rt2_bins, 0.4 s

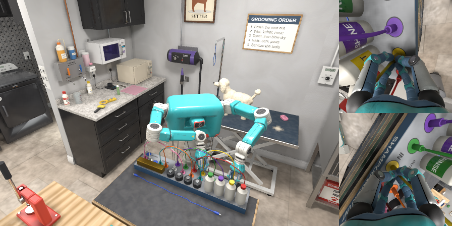R 460 -28 989, 44 5 -90, 71 -64 31, 0, tips 0 -3 121, 10 0 123, 0 10 123, -6 0 123. L 584 126 988, 28 -26 -93, -96 -5 -28, 5, tips 0 8 122, 14 0 123, 0 -10 122, -6 0 121. Base. Camera 1381 -332 1923, -87 9 -48, 11 99 -1

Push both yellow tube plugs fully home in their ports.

0 128 128 128 128 128 128 255 128 128 128 128 128 128 128 128 128 128 128 128 128 128 131 128 128 128 255 128 128 128 128 128 128 128 128 128 128 128 128 128 128 128
